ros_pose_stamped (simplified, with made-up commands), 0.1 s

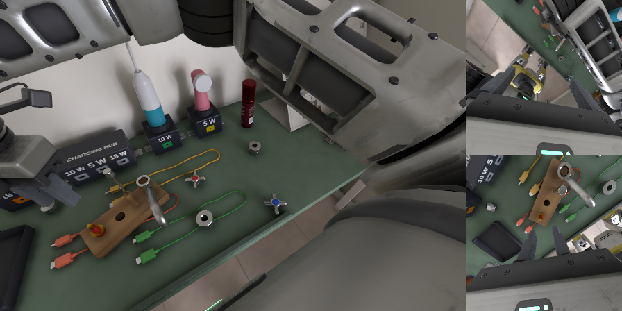R 374 133 182, -1 -1 -100, -52 -86 1, 32. L 260 70 443, 0 -1 -100, 51 -86 1, 110. Base. Head -30 50. Camera 106 -38 463, 55 -32 -77, -51 -86 0
right_pose: {position: {x: 0.3742, y: 0.1331, z: 0.1822}, orientation: {x: 0.963, y: -0.269, z: -0.002, w: 0.006}}
right_gripper: {position: 0.0320}
left_pose: {position: {x: 0.2597, y: 0.0704, z: 0.4434}, orientation: {x: 0.964, y: 0.265, z: 0.001, w: 0.003}}
left_gripper: {position: 0.1100}
base: {forward: 0.0000, left: 0.0000, turn_left: 0.000}
head: {pan: -0.531, tilt: 0.877}

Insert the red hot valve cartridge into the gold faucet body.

right_pose: {position: {x: 0.3736, y: 0.1438, z: 0.1422}, orientation: {x: 0.963, y: -0.269, z: 0.000, w: 0.003}}
left_pose: {position: {x: 0.2601, y: 0.0697, z: 0.4432}, orientation: {x: 0.964, y: 0.265, z: 0.001, w: 0.003}}
base: {forward: -0.0001, left: 0.0000, turn_left: 0.000}
